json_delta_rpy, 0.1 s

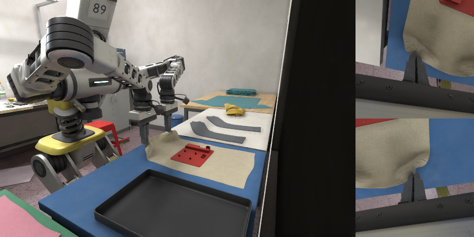R 313 -13 56, 0 0 -100, -5 -100 0, 1. L 332 151 55, 0 0 -100, -5 -100 0, 2. Base. Camera 692 -574 319, -38 89 -26, 92 39 0

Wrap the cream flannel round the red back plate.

{"right": {"position": {"x": 20.0, "y": -3.1, "z": 8.7}, "grip": 0.00}, "left": {"position": {"x": 20.0, "y": -1.6, "z": 8.6}, "grip": 0.00}}
